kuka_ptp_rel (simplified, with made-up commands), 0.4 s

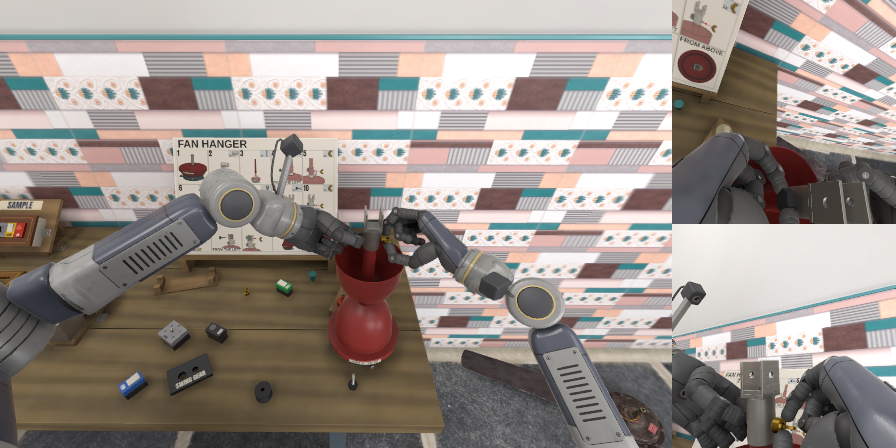R joints 55 37 -59 105 89 -37 -5, 537 -79 1044, 30 86 -41, 73 6 68, 1, tips 16 35 106, 18 58 107, 7 44 74, -10 40 66, -22 39 59. L joints 33 84 -74 90 93 -56 92, 528 -48 1040, -23 -89 -39, -85 -2 53, 5, tips 19 -32 107, 20 -59 108, 6 -45 63, -10 -43 56, -22 -42 51. Torso joints 503. Base. Head 0 36. Camera 121 0 1380, 81 0 -59, 0 -100 0

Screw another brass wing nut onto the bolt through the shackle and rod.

R: PTP_REL {A1 -4.90, A2 15.83, A3 3.39, A4 -0.53, A5 -12.60, A6 -19.83, A7 48.25}
R: GRIP(0.3)
R: SET_thumb({thumb_x 0.5, thumb_y 2.5, thumb_z -0.1})
R: SET_index({index_x 0.8, index_y -1.4, index_z -0.3})
R: SET_middle({middle_x 0.1, middle_y -0.2, middle_z -3.3})
R: SET_ring({ring_x 0.0, ring_y -0.3, ring_z -3.3})
R: SET_little({little_x 0.3, little_y 0.0, little_z -2.9})
L: PTP_REL {A1 4.89, A2 -4.66, A3 -5.42, A4 11.77, A5 -29.77, A6 16.39, A7 3.22}
L: GRIP(0.0)
L: SET_thumb({thumb_x -0.3, thumb_y 1.0, thumb_z 0.5})
SET_torso({t1 -1.4})
